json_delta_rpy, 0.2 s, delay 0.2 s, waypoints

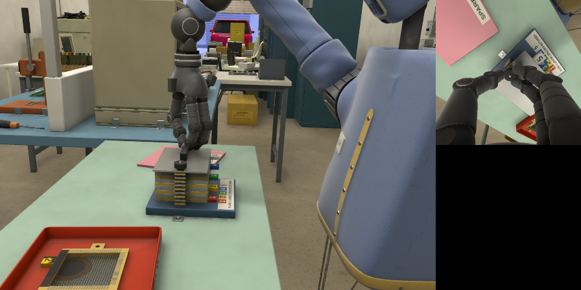R 522 -57 119, 0 0 -100, -64 77 0, 13, tips 0 -19 175, 15 17 177, -15 16 177. Base. Camera 455 829 379, -1 -96 -29, -100 0 3

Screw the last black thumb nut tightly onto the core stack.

{"arm": {"position": {"x": -3.1, "y": -2.0, "z": -0.9}, "rotation": {"roll": -0.2, "pitch": 0.4, "yaw": -45.5}, "grip": 0.00, "thumb": {"thumb_x": 0.0, "thumb_y": 18.7, "thumb_z": -7.8}, "index": {"index_x": 0.0, "index_y": -13.6, "index_z": -5.0}, "middle": {"middle_x": 0.0, "middle_y": -12.7, "middle_z": -5.0}}, "base": {"forward": 0.1, "left": 0.8, "turn_left": 0.1}}
